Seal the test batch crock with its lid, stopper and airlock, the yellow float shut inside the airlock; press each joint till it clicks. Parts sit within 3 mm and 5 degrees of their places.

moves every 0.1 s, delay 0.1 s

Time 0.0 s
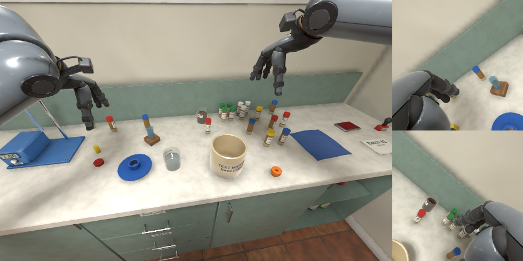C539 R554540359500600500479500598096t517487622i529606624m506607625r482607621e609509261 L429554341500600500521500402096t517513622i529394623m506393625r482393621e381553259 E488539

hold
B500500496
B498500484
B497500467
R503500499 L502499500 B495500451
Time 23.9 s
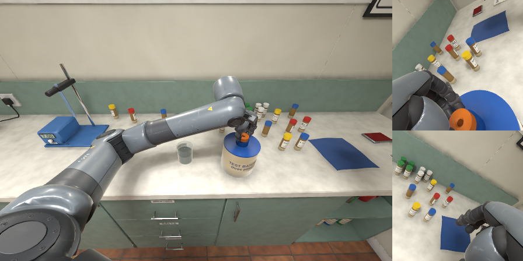C539 R617540309500600500536500593096t517487622i529606623m506607625r482607621e610509197 L545590358500600499422499438032t517478623i526429625m506431625r486457557e443574325 E521539

hold
L499500500
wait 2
L499501500t501493499i500505499m500503499
Lt501500500i500501500m500501500
Lt500501500i500499500m500499500
Lt500501500i500499500m500498500
Lt499502500i500498500m500497500
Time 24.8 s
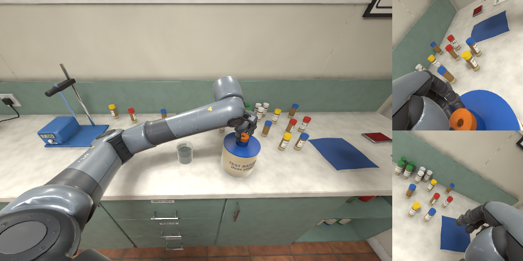C539 R617540309500600500536500593096t517487622i529606623m506607625r482607621e610509197 L545590358500600499422499438035t517480623i526427625m506430624r486457557e443574325 E521539

Lt500503500i500497500m500497500
L500496500t500506500i501493500m500490501r500501504
L499490499i500495500m500489501r500501505
L495484495t500503500m500493500r500501505
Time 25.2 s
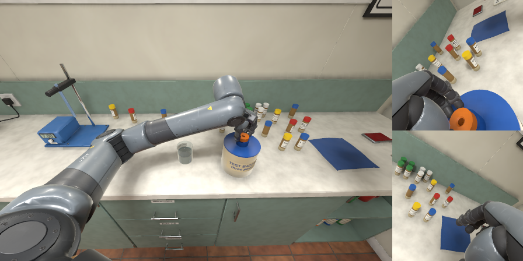C539 R617540309500600500536500593096t517487622i529606623m506607625r482607621e610509197 L545588358500600499422499438047t517485624i526421625m506421625r487458560e443573325 E521539

L489483491501500500500m500499500r500501505
L486490490m500502500r500501504
L487501490i500501500r500501504
L492509494
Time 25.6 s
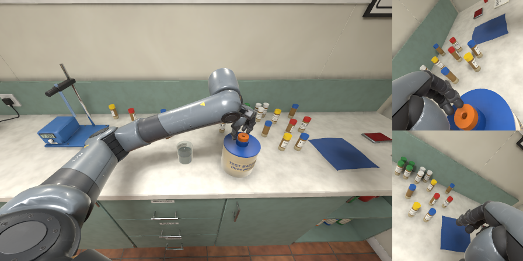C539 R617540309500600500536500593096t517487622i529606623m506607625r482607621e610509197 L540584354500600500422500438049t517486623i527420625m506420625r487459565e440572325 E521539

L498512498
L500514500
L500517499i500499500m500499500
L500521499
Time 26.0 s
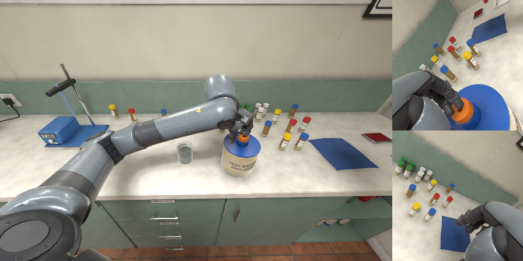C539 R617540309500600500536500593096t517487622i529606623m506607625r482607621e610509198 L540587354502600502422503438048t517486623i526422625m506422624r487460567e437575324 E521539

L500523500
L500523500m500499501
hold
hold
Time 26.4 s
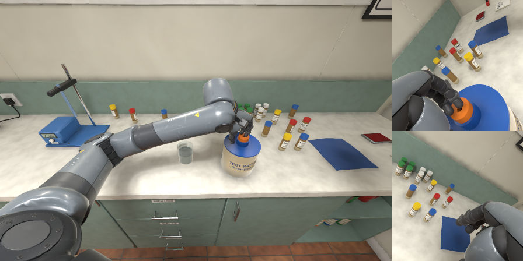C539 R617540309500600500536500593096t517487622i529606623m506607625r482607621e611509198 L540587354504600503422505437048t517486623i526421624m506421624r487460567e437576324 E521539

Li500499501
hold
L501518500m500498502
L501512500
L501501501i500499501
L500489501
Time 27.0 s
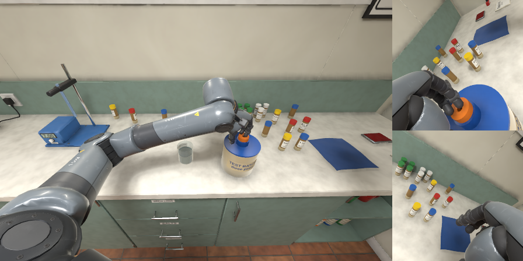C539 R617540309500600500536500593096t517487622i529606623m506607625r482607621e610509198 L539587354503600502422504437049t517486623i526421625m506421624r487460567e437575324 E521539

L494482505498499502500
L486480510500498501500t500501500
R498499499 L473486517500497501500i500500499m500500499
L464493524500496500500
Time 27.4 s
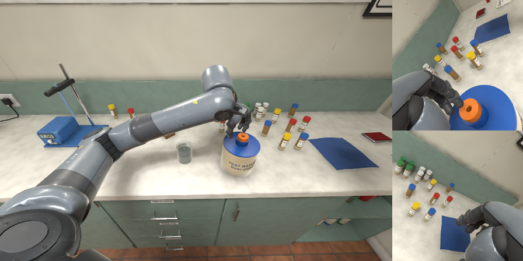C539 R617540309500600500536500593096t517487622i529606623m506607625r482607621e609509197 L536581355500600500423500436050t517486623i527420625m506419626r487460567e436571324 E521539

L460501528500494500500e471496491
L460505529500493500500e472496490
L460507529500492501500
L460508528500492501500
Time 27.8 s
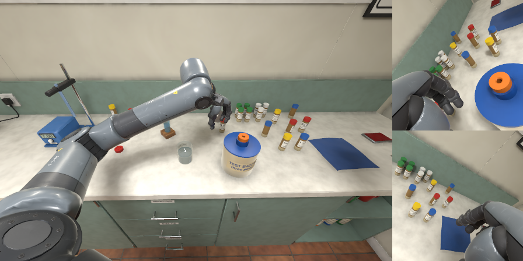C539 R617540309500600500536500593096t517487622i529606623m506607625r482607621e610509197 L520580367500600500429500430050t517487623i527420624m506420625r487460567e425570321 E521539

L460509528500492500500
L460510528500492500500
R500500500 L460512529500491500500
L460512529500491500500
